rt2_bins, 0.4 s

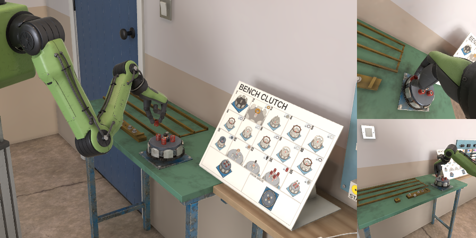R 435 -304 118, 1 -1 -100, 78 -62 1, 3, tips 15 35 124, 15 61 125, 7 44 63, -10 42 56. Base. Camera -916 -1302 844, 76 51 -40, 56 -83 1

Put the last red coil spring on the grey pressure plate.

0 125 95 129 128 128 82 255 128 128 128 128 128 128 128 128 128 128 128 128 128 128 128
